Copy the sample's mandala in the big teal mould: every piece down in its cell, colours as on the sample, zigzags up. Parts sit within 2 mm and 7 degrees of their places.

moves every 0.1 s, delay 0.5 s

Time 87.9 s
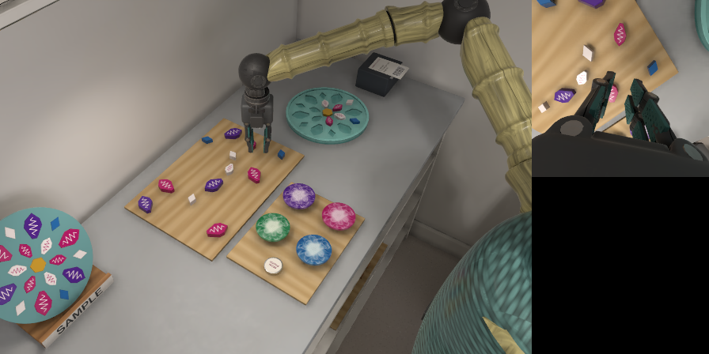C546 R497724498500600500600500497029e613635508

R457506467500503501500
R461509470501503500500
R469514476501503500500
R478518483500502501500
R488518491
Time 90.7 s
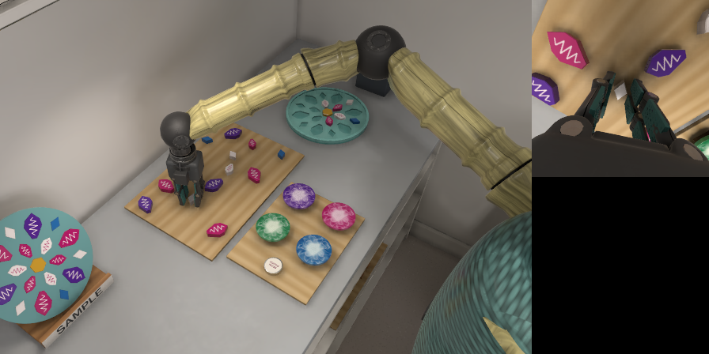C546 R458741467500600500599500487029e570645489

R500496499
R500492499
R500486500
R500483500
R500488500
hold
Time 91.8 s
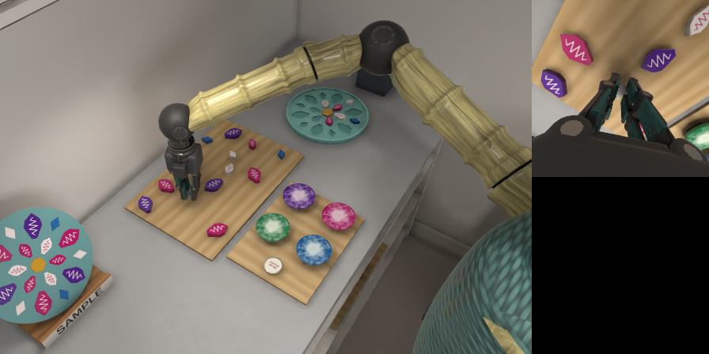C546 R458734467500600500599500487014e571642488

R511482507500498500500
R520480513500498500500
R531481521500498500500e533490519
R539487526500498500500
R543492530499498500500
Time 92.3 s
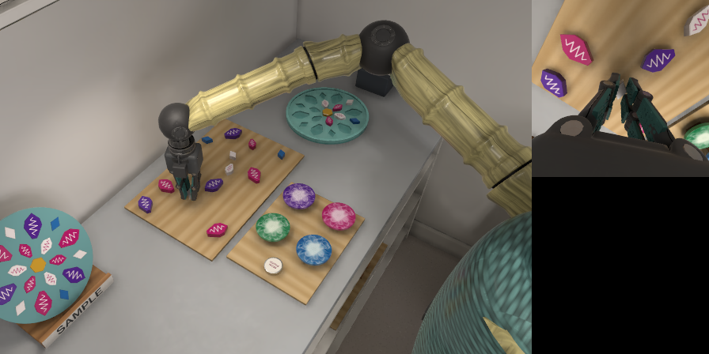C546 R458733467500600500599500488014e572641489

R544495529499498499500
R545498530500498499500
R545499530500497499500
R544500530
R544500530500498499500
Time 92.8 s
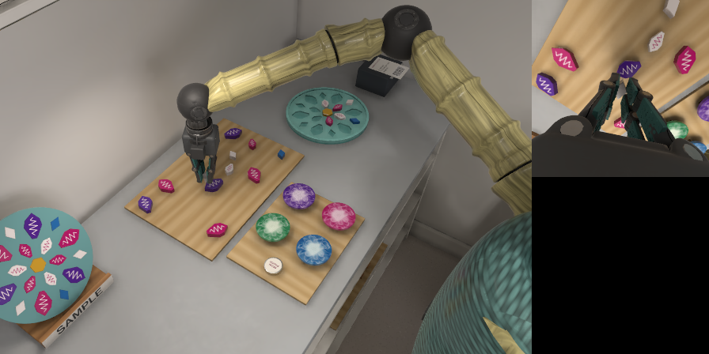C546 R473724478499600501600501491014e590635499

R544499530500498499500
R544499529500498500500e546505512
R545500530500498500500e548508511
R545500530500497499500e546508509
R544499530500497499500
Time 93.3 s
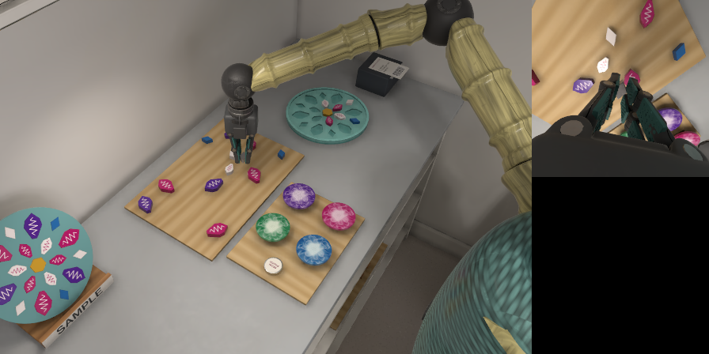C546 R494724493500600500600501495014e610634507

R544499529500498499500
R544500529500498500500
R544501530500498500500
R544503529500498499500
R543506528500498499500
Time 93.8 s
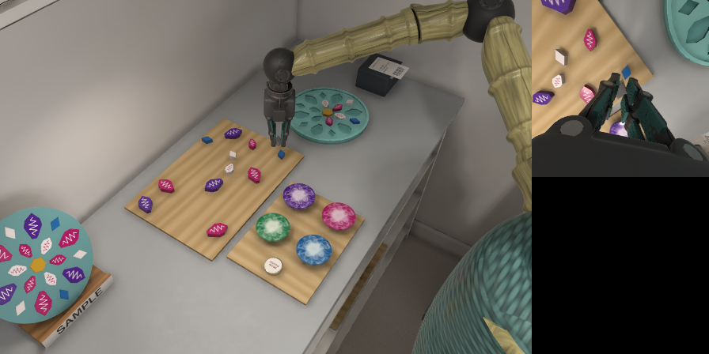C546 R518724510499600500600501500014e635637514

R538512525500498499500
R532516522500498500500e528517500
R522520515501498500500
R512521508501498500500
R505517503
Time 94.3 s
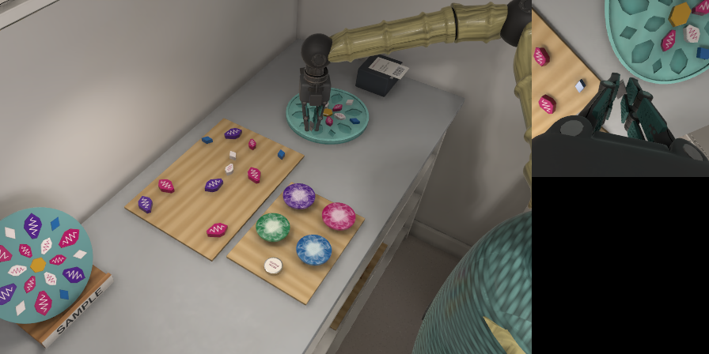C546 R544725528500600500600500504014e664643516

R501511500
hold
hold
hold
hold
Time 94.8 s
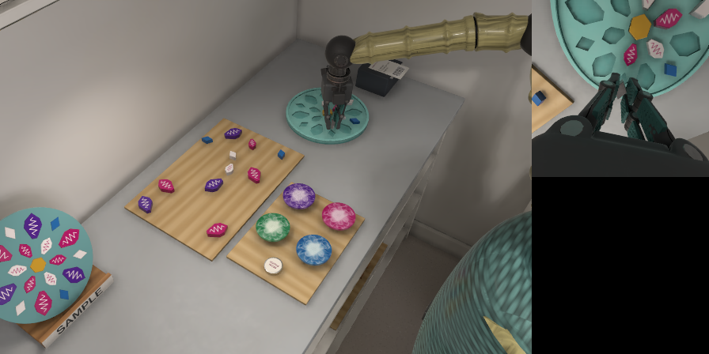C546 R557733537500600500600500508014e672648516

R500500500
R500503500
R500507500
R499509500
R499508500
R500507499
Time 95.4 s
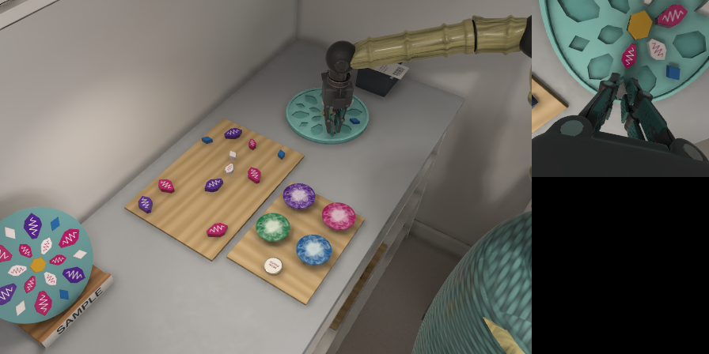C546 R557736537500600500600500508014e672649516

R501505499
R501506499
hold
hold
R502504498
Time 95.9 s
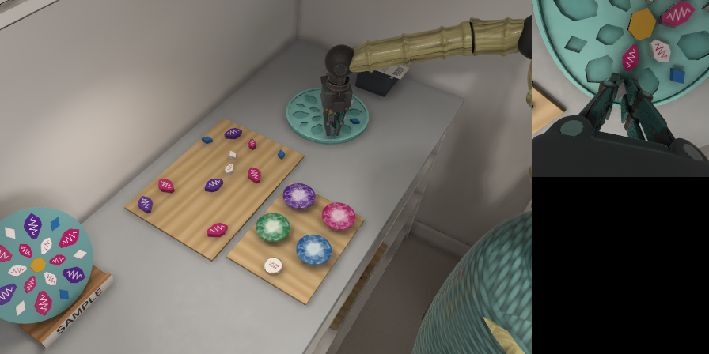C546 R557740537500600500600500508014e671650517

R503503497
R503503498
R503503499
R501501501
R500500501
R499500501
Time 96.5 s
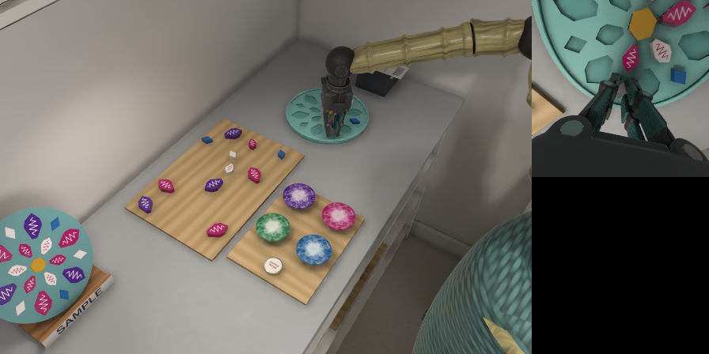C546 R557740537499600501600501508014e672651517

R498500501
R498500499
R498500498
R499499497
R500499497
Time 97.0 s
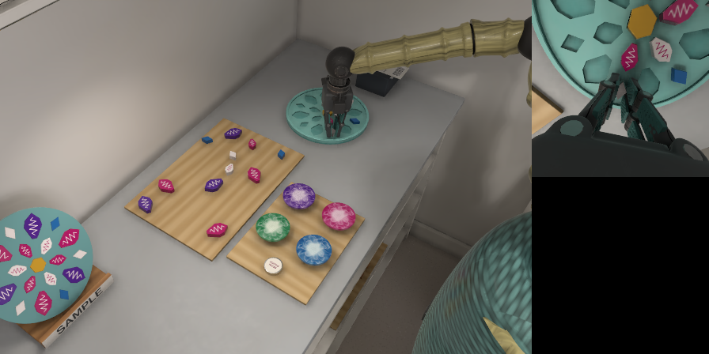C546 R558741537499600500600501508014e672651517

R501499498
R501499498
R501501499
R500503500
hold
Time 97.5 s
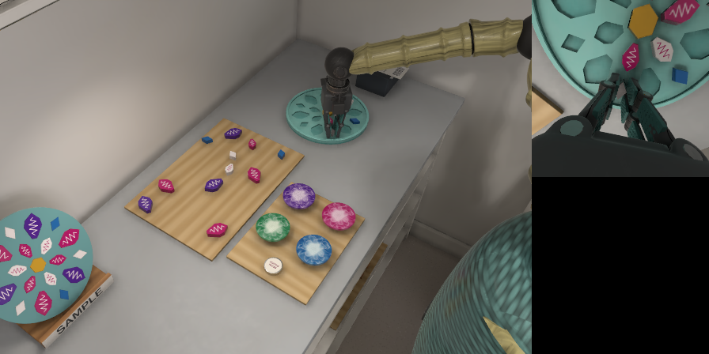C546 R557741537500600501600500508014e671650517

hold
R500503500500500500510
R500503500500500500505
R500501500
hold
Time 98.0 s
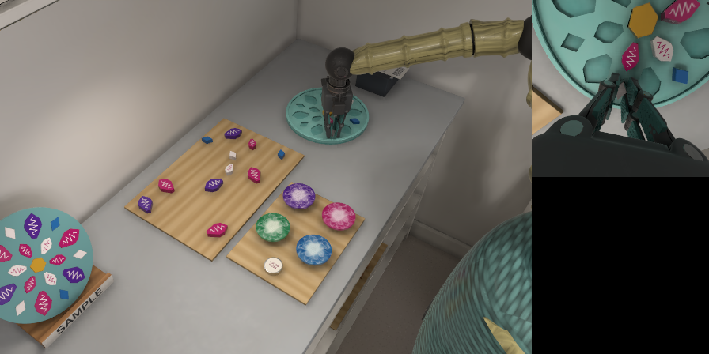C546 R557741537500600500600500508014e672651517

hold
hold
R500497500
R500491500
R497482498
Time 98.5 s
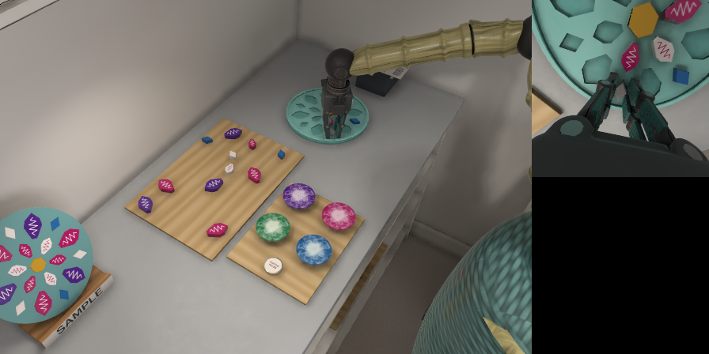C546 R557742537500600500600500508019e671651517

R492472495
R483467490
R469468482500502499500e476484500
R458476476500504499514e462484501
R452486473500506499500e455485501
R450493471500507500500
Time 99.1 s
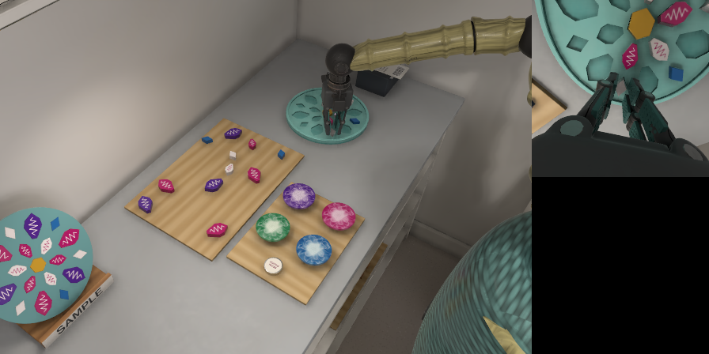C546 R556735536500600500600500508019e671648516

R450497471500507500500
R450499471500507500500
R450500470500507501500
R450500471500508501500
R451500472500508500500
